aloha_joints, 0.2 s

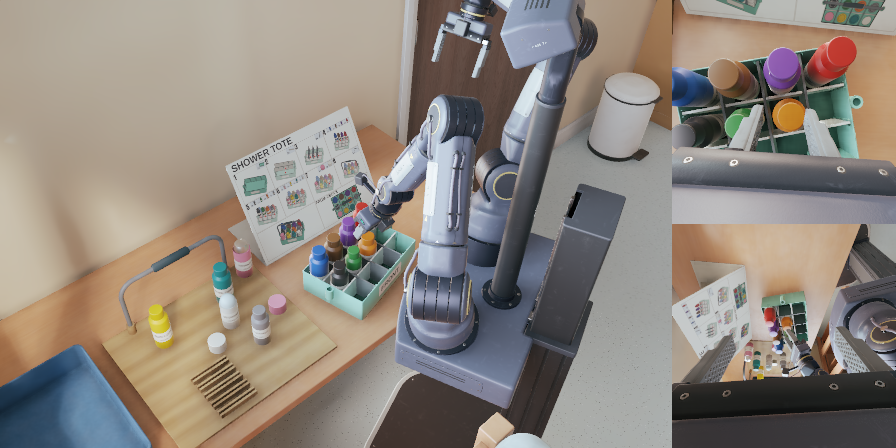R joints -27 -10 -59 81 -4 101 -112, 278 -444 470, 8 38 -92, -98 21 0, 110. L joints -75 57 -31 120 12 3 20, 355 -90 153, 39 -16 -91, -38 -93 0, 45. Torso joints 592. Base. Camera -168 1067 1412, 33 -63 -70, -89 -46 0
[-1.311, 0.992, -0.539, 2.087, 0.204, 0.056, 0.351, 0.41, -0.469, -0.170, -1.035, 1.420, -0.076, 1.760, -1.954, 1.00, 0.592, 0.000, 0.000, 0.000]

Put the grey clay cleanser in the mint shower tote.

[-1.190, 0.845, -0.555, 2.121, 0.123, 0.152, 0.253, 0.46, -0.469, -0.171, -1.034, 1.420, -0.076, 1.760, -1.953, 1.00, 0.592, 0.000, 0.000, 0.000]
